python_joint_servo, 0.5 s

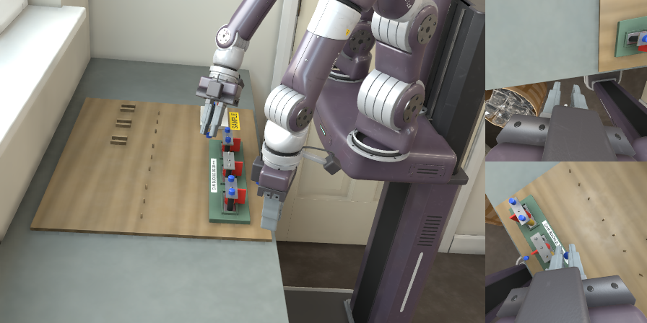R joints -15 -4 66 87 65 26 -112, 405 -4 117, 19 46 -87, 93 -38 0, 13. L joints 38 8 25 120 0 27 -58, 291 367 146, 0 -1 -100, -34 -94 0, 24. Torso joints 702. Base. Camera 448 1184 759, -9 -85 -52, -99 5 11
right.servo_j([-0.262, -0.066, 1.153, 1.523, 1.138, 0.452, -1.948])
right.gripper.move(0.013)
left.servo_j([0.658, 0.139, 0.442, 2.093, 0.008, 0.469, -1.009])
left.gripper.move(0.024)
torso.move(0.702)
base.move(0.000, 0.000, 0.000)

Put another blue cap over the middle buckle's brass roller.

right.servo_j([-0.350, -0.129, 1.207, 1.624, 1.294, 0.437, -2.150])
right.gripper.move(0.000)
left.servo_j([0.658, 0.129, 0.462, 2.082, 0.010, 0.470, -1.010])
